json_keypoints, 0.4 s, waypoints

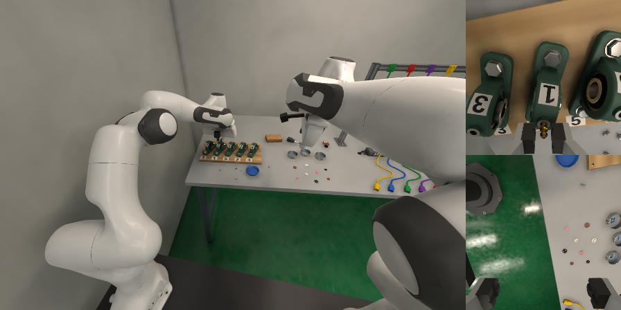R 538 -138 337, 9 12 -99, 99 -7 8, 80. L 793 268 101, 0 0 -100, -6 -100 0, 14. Camera -80 16 725, 76 15 -64, 19 -98 0
{"right": {"points": [527.6, -152.8, 456.1, 488.7, -134.8, 333.4, 588.1, -142.0, 341.6]}, "left": {"points": [793.5, 267.9, 221.2, 792.1, 251.1, 101.2, 794.2, 285.2, 101.3]}}

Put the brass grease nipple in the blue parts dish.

{"left": {"points": [793.6, 267.9, 221.2, 792.2, 255.1, 101.2, 793.9, 281.2, 101.2]}}
